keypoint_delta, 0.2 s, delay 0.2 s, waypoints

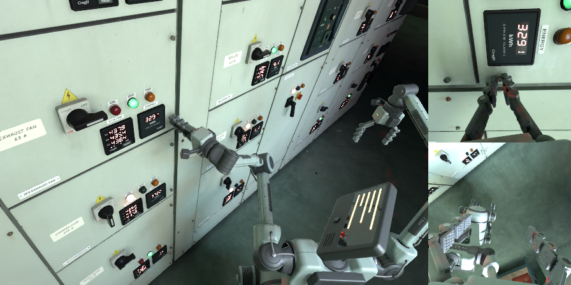R 721 640 793, 0 100 0, 100 0 1, 116. L -70 553 702, -71 1 70, -14 -98 -13, 11. Camera 1805, 8 67 74, 99 -12 0

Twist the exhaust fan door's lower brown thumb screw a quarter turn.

R500500500 L498499500513515514486485487
